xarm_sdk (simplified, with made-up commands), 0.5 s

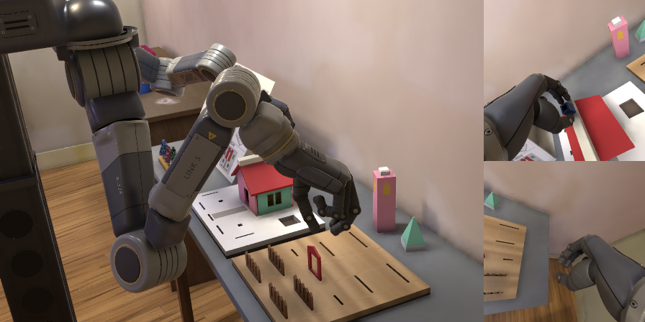R 331 -469 222, 0 0 -100, 91 -42 -1, 14, tips 15 32 124, 24 61 125, 6 62 125, -10 41 66, -22 39 60. L 469 36 158, 2 -1 -100, -100 0 -2, 27, tips 15 -26 124, 24 -67 125, 6 -68 125, -10 -40 63, -21 -39 56. Base. Camera -2 -1113 635, 29 88 -39, 93 -35 -9
right.set_servo_cartesian([330.8, -468.6, 221.8, -179.7, -0.2, 64.9])
right.set_gripper_position(123)
right.move_thumb(14.8, 32.5, 124.4)
right.move_index(23.6, 61.1, 125.3)
right.move_middle(6.1, 61.6, 124.8)
right.move_ring(-10.1, 40.6, 65.6)
right.move_little(-21.7, 38.6, 59.9)
left.set_servo_cartesian([469.1, 36.0, 158.0, -179.1, -0.6, -90.1])
left.set_gripper_position(241)
left.move_thumb(14.8, -25.6, 124.2)
left.move_index(23.8, -67.5, 124.9)
left.move_middle(6.0, -68.1, 124.7)
left.move_ring(-10.2, -40.2, 63.0)
left.move_little(-21.3, -39.0, 56.1)
base.move(0.0, 0.0, 0.0)

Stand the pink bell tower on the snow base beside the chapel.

right.set_servo_cartesian([361.2, -439.5, 216.6, -180.1, -0.1, 65.4])
right.set_gripper_position(124)
right.move_thumb(14.8, 32.6, 124.6)
right.move_middle(6.1, 61.2, 124.8)
right.move_ring(-10.1, 40.6, 65.1)
right.move_little(-21.2, 39.1, 59.7)
left.set_servo_cartesian([465.4, 47.0, 193.8, -179.1, -0.6, -89.3])
left.set_gripper_position(244)
left.move_thumb(14.9, -26.1, 124.2)
left.move_index(23.8, -67.6, 124.9)
left.move_middle(6.0, -67.6, 124.7)
left.move_ring(-10.2, -40.1, 65.9)
left.move_little(-21.1, -39.1, 58.8)
base.move(-0.1, 0.0, 0.0)
